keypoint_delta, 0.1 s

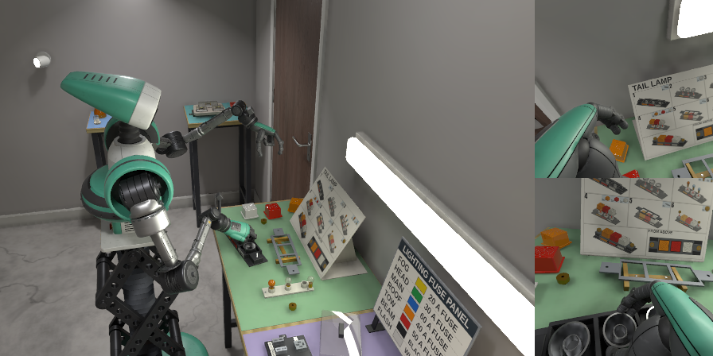R -80 1090 1562, 6 87 50, 100 -1 -10, 45, tips 16 16 124, 24 75 126, 6 76 126, -10 43 56, -22 42 51. L 26 807 1761, 15 89 -43, -94 0 -33, 69, tips 15 -5 124, 24 -89 126, 6 -89 126, -10 -40 66, -21 -39 60. Base. Camera 1124, 1 46 89, 100 -2 0

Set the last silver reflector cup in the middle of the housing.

R499501500496501500505501499t500498500i500501500m500502500r500500500l501499501 L500500500505500502496500499t500500500i500499500m500500500r500500499l500500500
